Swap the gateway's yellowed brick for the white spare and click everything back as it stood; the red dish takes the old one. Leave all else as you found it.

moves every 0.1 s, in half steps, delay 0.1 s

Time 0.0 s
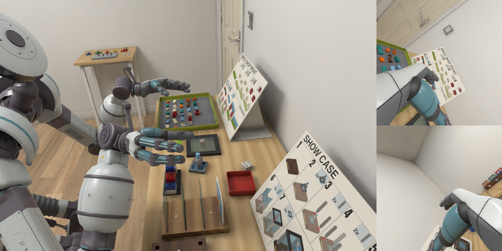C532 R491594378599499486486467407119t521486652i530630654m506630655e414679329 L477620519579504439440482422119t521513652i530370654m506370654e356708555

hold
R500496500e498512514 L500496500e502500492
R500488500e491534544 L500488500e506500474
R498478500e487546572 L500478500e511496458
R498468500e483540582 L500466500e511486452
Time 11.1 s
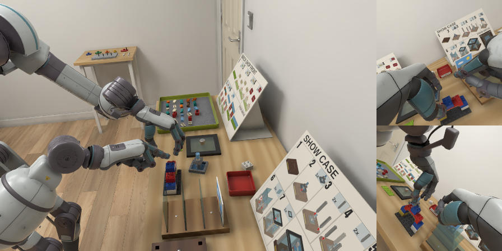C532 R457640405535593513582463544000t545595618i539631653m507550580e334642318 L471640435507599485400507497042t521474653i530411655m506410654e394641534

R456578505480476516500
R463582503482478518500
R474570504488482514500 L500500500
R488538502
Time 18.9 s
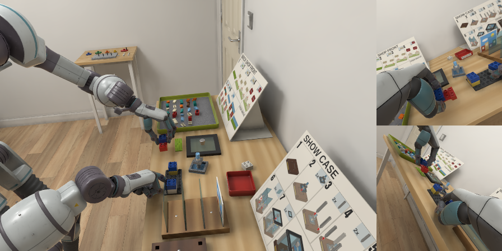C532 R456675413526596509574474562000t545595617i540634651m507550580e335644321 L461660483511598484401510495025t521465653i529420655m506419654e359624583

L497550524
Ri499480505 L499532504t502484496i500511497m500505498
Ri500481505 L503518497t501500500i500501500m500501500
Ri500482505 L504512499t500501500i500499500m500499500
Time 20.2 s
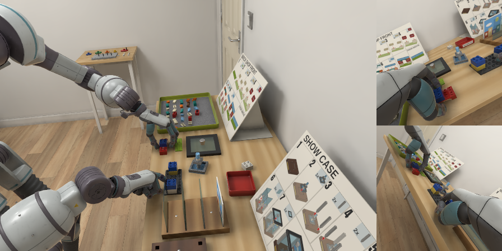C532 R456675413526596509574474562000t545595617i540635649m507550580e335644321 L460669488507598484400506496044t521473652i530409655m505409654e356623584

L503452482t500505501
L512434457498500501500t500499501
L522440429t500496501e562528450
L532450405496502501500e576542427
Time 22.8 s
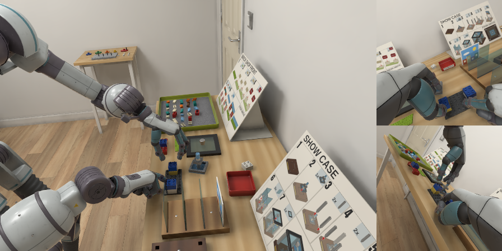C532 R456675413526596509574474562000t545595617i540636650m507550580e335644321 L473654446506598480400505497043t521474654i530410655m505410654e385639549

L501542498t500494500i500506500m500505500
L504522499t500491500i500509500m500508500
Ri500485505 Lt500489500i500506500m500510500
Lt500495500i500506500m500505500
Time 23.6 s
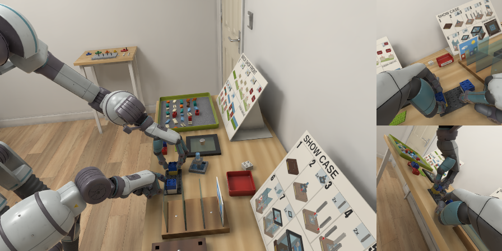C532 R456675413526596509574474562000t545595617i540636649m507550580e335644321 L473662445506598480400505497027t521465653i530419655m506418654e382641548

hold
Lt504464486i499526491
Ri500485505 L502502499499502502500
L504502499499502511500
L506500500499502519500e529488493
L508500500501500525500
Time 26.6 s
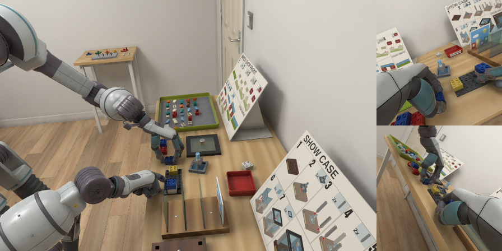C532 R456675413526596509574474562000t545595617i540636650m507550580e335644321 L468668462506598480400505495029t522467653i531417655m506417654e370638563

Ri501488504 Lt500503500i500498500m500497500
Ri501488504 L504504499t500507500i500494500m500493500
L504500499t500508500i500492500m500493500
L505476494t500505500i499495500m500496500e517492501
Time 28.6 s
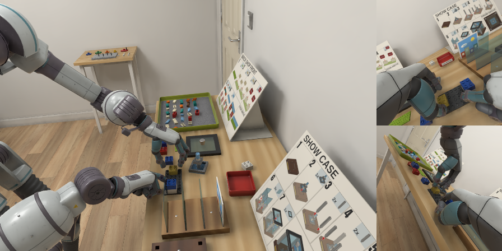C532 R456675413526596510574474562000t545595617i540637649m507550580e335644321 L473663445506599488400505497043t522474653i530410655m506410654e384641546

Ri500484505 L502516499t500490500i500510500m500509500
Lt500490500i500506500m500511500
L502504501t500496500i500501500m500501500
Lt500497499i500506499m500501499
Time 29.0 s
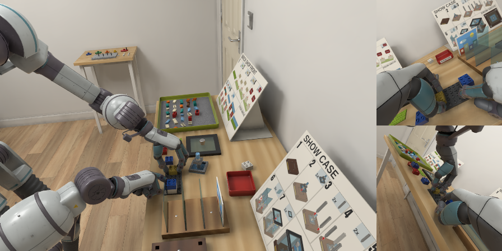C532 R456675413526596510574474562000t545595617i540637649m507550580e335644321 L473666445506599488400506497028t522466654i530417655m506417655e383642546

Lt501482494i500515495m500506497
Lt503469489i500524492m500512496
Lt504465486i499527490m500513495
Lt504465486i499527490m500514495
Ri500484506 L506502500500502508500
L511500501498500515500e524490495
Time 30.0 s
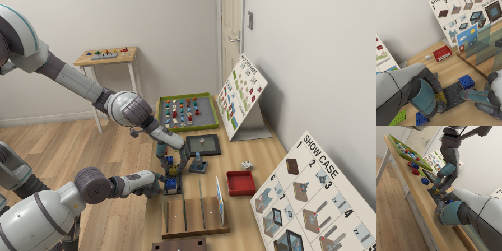C532 R456675413526596510574474562000t545595617i540636650m507550580e335644321 L474666445492599488400491497025t522465653i530420655m506419654e389640543

Ri500485504 L506486500
L504482501t503467488i500523492
Ri500486504 L501486502501500498500t503469488i500523492m500510496
L498486501500500492500t503469489i500522492
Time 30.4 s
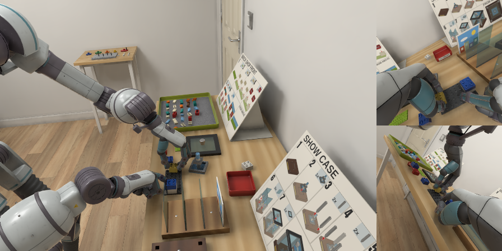C532 R456675413526596510574474562000t545595617i540636650m507550580e335644321 L474663445489599487401489498025t522464653i530419655m506418654e391639542

L498492499500500492500t503470489
L500500500
hold
Ri500485505 Lt503468489
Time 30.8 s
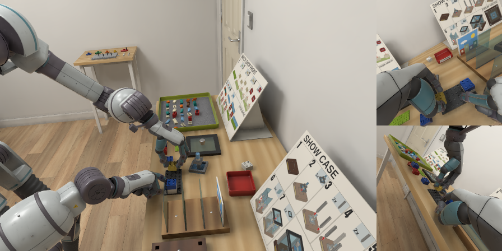C532 R456675413526596510574474562000t545595617i540637649m507550580e335644321 L473661445494599488400493498025t522465653i530420655m506419654e390639543

hold
L505488496500502500500t503467488i499522492
L510460493499508496500
Ri500484505 L523442485499514490500
L539450478497520482500e527476507
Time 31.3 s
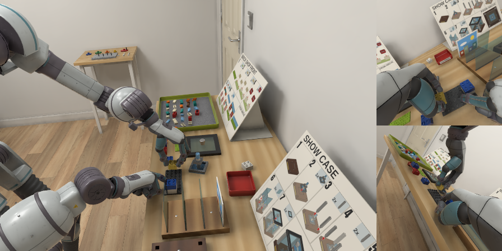C532 R456675413526596510574474562000t545595617i540637649m507550580e335644321 L474655444495599487400495501025t521465653i530420655m506419654e393637543

L552468472496524474500
L560482476495522468500
L561490480494520466500
L566494482496520466500
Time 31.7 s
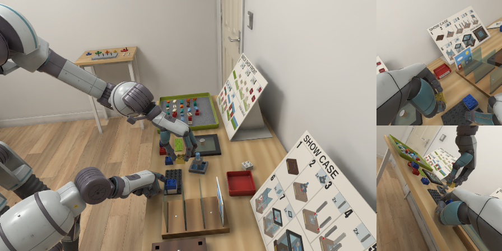C532 R456675413526596510574474562000t545595617i540637649m507550580e335644321 L485648439512598485402514516025t521465653i529420655m506419654e395634545

L574498482499524467500
L588502480503530474500
L598504477507534481500e551456502
L603504475509536487500e568442496
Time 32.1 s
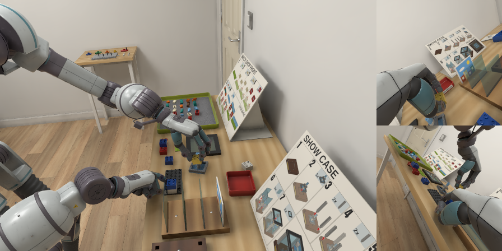C532 R456675413526596509574474562000t545595617i540637649m507550580e335644321 L498647435527595482410531530025t521465653i529420655m506419654e398632546

Ri500484505 L597508475510536497500
L585510479511536509500
L574508482511532517500
L561510488512528526500
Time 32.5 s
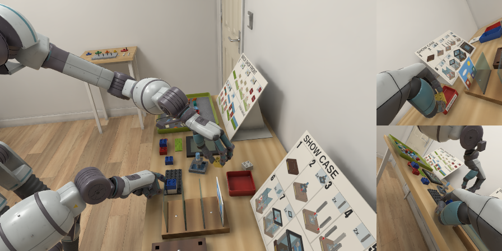C532 R456675413526596509574474562000t545595617i540636649m507550580e335644321 L518647430524596483422529556025t521465653i529420655m506419654e417615542

L553512490511528530500
L552508491511528530500
Ri499483506 L551514489510528526500
L548528488506528521500
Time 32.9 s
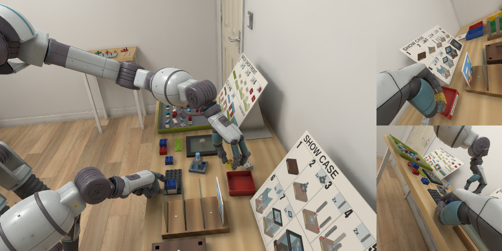C532 R456675413526596509574474562000t545595617i540636649m507550580e335644321 L528649428502599488431510572025t521465653i529420655m506419654e430603530

L539532490504524513500
L522522496502514506500
Ri500484505
L503502503500500500500
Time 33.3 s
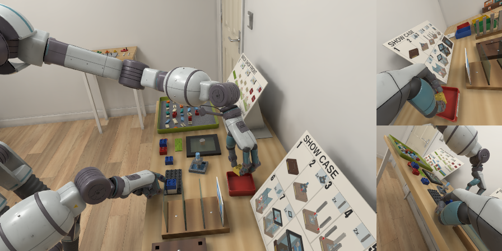C532 R456675413526596510574474562000t545595617i540636650m507550580e335644321 L533653426493599490441503580025t521465653i529420655m506419654e434600520

hold
L504506499
Ri500485504 L504518493
L503530489
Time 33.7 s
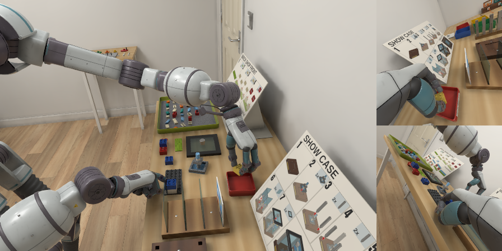C532 R456675413526596510574474562000t545595617i540636650m507550580e335644321 L533653427493599490441504581025t521465653i529420655m506419654e434601520

L503540489
L501542489
L502544493
L503542497
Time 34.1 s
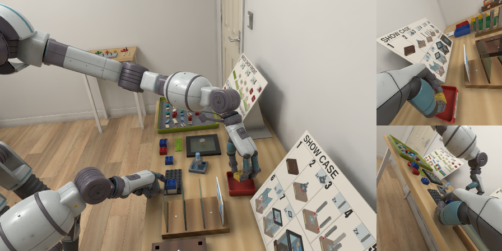C532 R456675413526596510574474562000t545595617i540636649m507550580e335644321 L533660424493599490441503580025t521465653i529420655m506419654e433604517

Ri500484505 L504534501
L502526501t503473491i500518494m501508497
L502516499t501490497i500507498m500503499
L502510499t500501500i500499500m499500500
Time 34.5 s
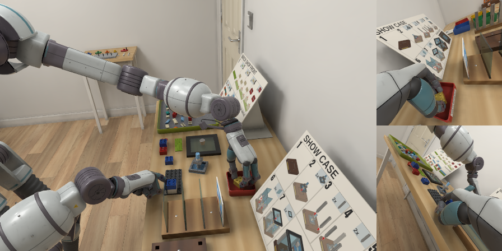C532 R456675413526596510574474562000t545595617i540636649m507550580e335644321 L533666424493599490441504580025t521465653i530420655m506418654e432605515

Lm500499500
Li500499500m500499500
Lt500500499i500499500m500498500
Lt500502500i500498500m500497500
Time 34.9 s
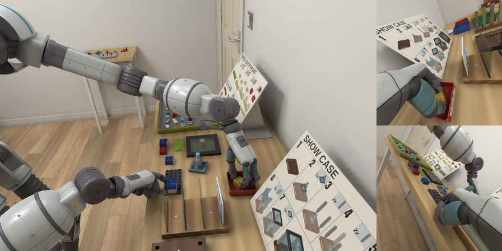C532 R456675413526596509574474562000t545595617i540636649m507550580e335644321 L533666424493599490441504580029t521467653i530418655m506418654e432606515

Lt500503500i500496500m500495500
L504498499t500503500m500495500
L504472499i500499500m500498500e507482510
L506446500500496500500t500503500i500498500m500498500
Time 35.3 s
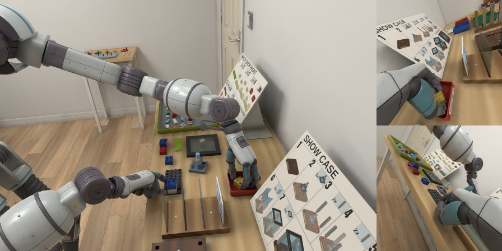C532 R456675413526596510574474562000t545595617i540636649m507550580e335644321 L533666424493599490441503580037t521470653i530414655m506412654e433605516

L512444505500484500500t500504500i500497500m500497500
L515464508500472500500m500498500
L518482511500464500500i500498500
Ri500483505 L520488513499462498500
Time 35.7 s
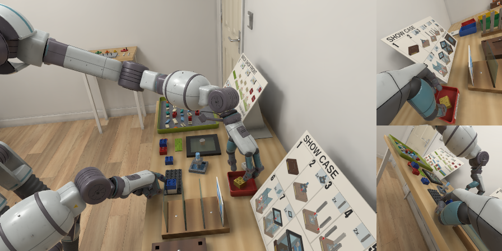C532 R456675413526596510574474562000t545595617i540636649m507550580e335644321 L535655425494599490431504572043t521474653i530411655m506410654e433601521

L522492516499460498500
L520496519499460498500e495500518
L520498523499460498500e495500518
L519498528499462498500
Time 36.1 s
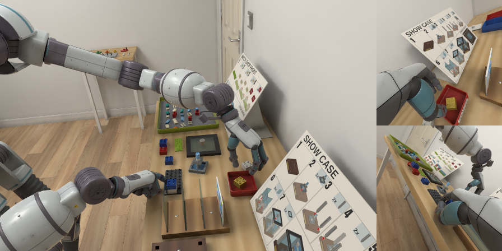C532 R456675413526596510574474562000t545595617i540636649m507550580e335644321 L539653429498599488414504550043t521474653i530411655m506410654e432601524

L515500531499462498500
Ri500483506 L515498531499460498500
L514498531500460500500
L512500532500460500500
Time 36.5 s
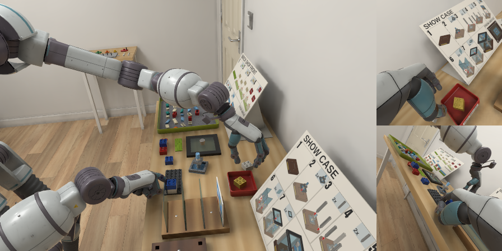C532 R456675413526596510574474562000t545595617i540636650m507550580e335644321 L541652435502599487403505525043t521474653i530411655m506410654e431604526

L510502533500462500500
Ri500484505 L506504534501462498500e495508504
Ri500485505 L506502536501460498500e497506503
L502504535501460498500e496508499
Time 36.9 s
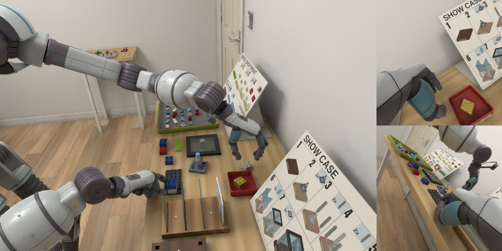C532 R456675413526596510574474562000t545595617i540636650m507550580e335644321 L543652441505599487400505501043t521474653i530411655m506410654e429605527

Ri500485504 L499508532500460500500e494512495
Ri500485504 L497510530500462500500e496512493
L493520527500464500500e495516489
L494526523502468499500e494516487
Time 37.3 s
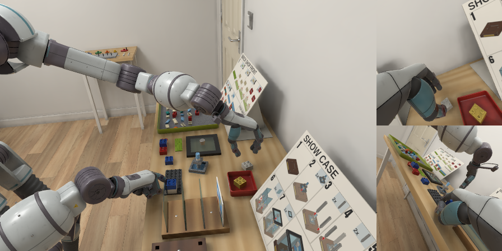C532 R456675413526596510574474562000t545595617i540636649m507550580e335644321 L542653449509599489405505471043t521474653i530411655m506410654e428608526

L498520513502480499500
hold
Ri500484505
hold
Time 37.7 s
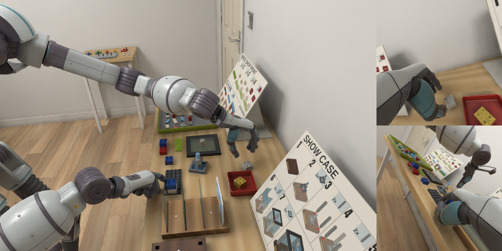C532 R456675413526596510574474562000t545595617i540636649m507550580e335644321 L541655451511599491409506459043t521474653i530411655m506410654e427609525

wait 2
L512524484501500502500
L519544471
L519562471
L512560484t501498501i500502500m500501501
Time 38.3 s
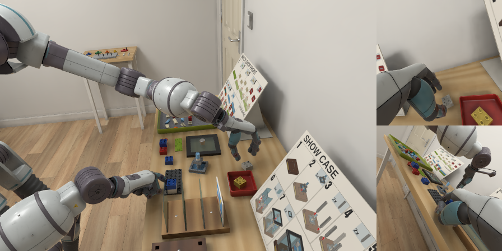C532 R456675413526596509574474562000t545595617i540636649m507550580e335644321 L542659449510599491409505460043t521474653i530411655m506410654e428610521

L507544496t500495501i500506500m500505501
L504524499t500492500i500509500m500508500
Lt500490500m500510500
L502506499t500495500i500506500m500506500
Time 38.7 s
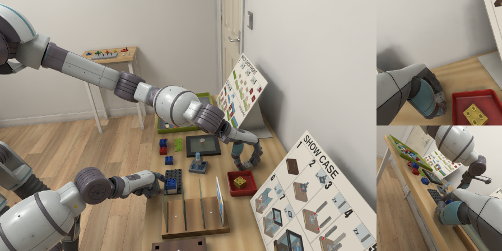C532 R456675413526596510574474562000t545595617i540636649m507550580e335644321 L544668447510599491409505460034t521470654i530416655m506414655e427613517

Lt500500499i500502500m500501500
Lt501486496i500510497m501504497
Lt503472491i500518494m501509496
Lt504462486i500524491m501512495
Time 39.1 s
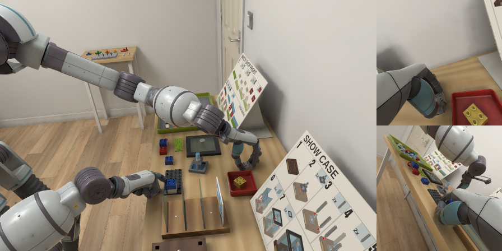C532 R456675413526596510574474562000t545595617i540636649m507550580e335644321 L544668447510599491409506460028t521467653i530420655m506418655e427613517

L504498501
L502490501t504463486i499525491m500513495
L502470501e508484512
Ri500483506 L502458499
